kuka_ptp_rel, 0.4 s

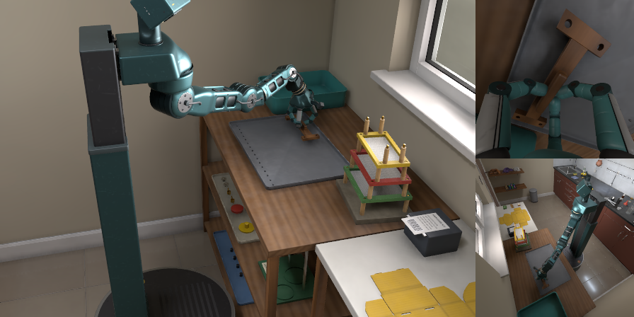R joints -36 65 34 -23 -66 -143, 625 347 33, 0 -1 -100, -100 -3 0, 12, tips 0 -21 137, 10 6 135, -10 6 134. Torso joints 499. Base. Camera -92 -1473 1056, 21 83 -52, 97 -24 0

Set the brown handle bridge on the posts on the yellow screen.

PTP_REL {A1 -0.01, A2 0.67, A3 2.77, A4 0.53, A5 -3.18, A6 -1.44}
GRIP(0.0)
SET_index({index_x 1.0, index_y -1.0, index_z 1.0})
SET_middle({middle_x -1.0, middle_y -1.0, middle_z 1.0})
